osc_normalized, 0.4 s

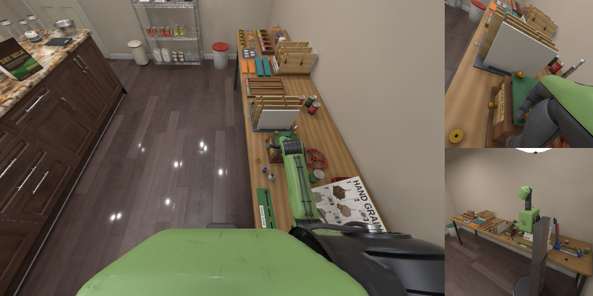R 517 -289 134, 0 0 -100, 91 -42 0, 17, tips 15 23 125, 16 67 125, 6 43 74, -10 40 66. Base. Head 0 58. Camera 119 1 803, 53 0 -85, 0 -100 0

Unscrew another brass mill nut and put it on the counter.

[-0.016, -0.126, -0.002, 0.000, 0.005, -0.105, 0.62, 0.000, 0.000, 0.000, -0.005, 0.010, 0.004, 0.000, 0.000, 0.000, 0.000, 0.000, 0.000, 0.000, 0.000, 0.000, 0.000, 0.000]
